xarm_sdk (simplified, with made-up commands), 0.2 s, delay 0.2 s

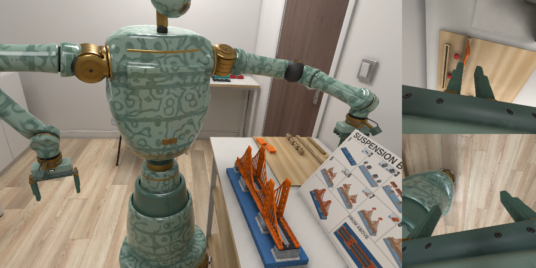R 152 -398 790, 0 0 -100, 0 -100 0, 110. L 428 616 916, -1 -1 -100, -34 -94 1, 22. Base. Camera 965 -249 1376, -81 38 -44, 40 92 5
right.set_servo_cartesian([152.3, -398.1, 790.1, 179.9, 0.0, 0.1])
right.set_gripper_position(850)
left.set_servo_cartesian([427.7, 616.3, 916.2, 179.2, 0.4, -19.7])
left.set_gripper_position(167)
base.move(0.0, 0.0, 0.0)

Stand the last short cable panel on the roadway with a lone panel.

right.set_servo_cartesian([152.0, -398.2, 790.1, 179.9, 0.0, 0.1])
left.set_servo_cartesian([431.3, 619.7, 907.9, 179.8, 0.3, -18.8])
base.move(-0.2, 0.1, 0.0)
